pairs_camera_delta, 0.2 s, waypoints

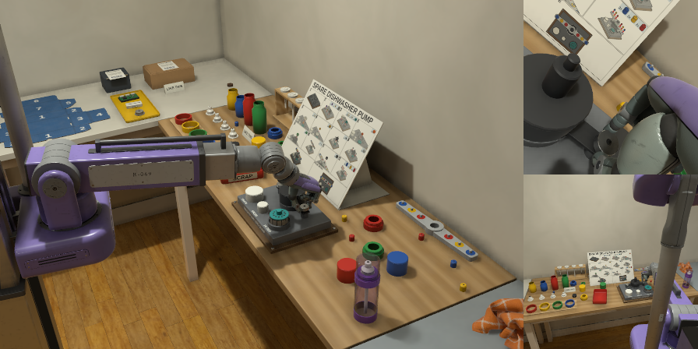R 124 94 1708, 3 86 50, 89 -25 39, 3, tips 15 30 121, 16 65 123, 7 32 72, -8 28 66, -17 31 57. Base. Camera 1856, -5 -86 -50

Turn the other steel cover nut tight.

position x=+0 y=-1 z=+0 rotation rx=+0.7 ry=+22.6 rz=+12.9 grip=-3 thumb thumb_x=+3 thumb_y=+17 thumb_z=-5 index index_x=+2 index_y=-17 index_z=-4 middle middle_x=+0 middle_y=+1 middle_z=-2 ring ring_x=+0 ring_y=+0 ring_z=-3 little little_x=+0 little_y=+0 little_z=-1 | base forward=+0 left=+0 turn_left=+0.1
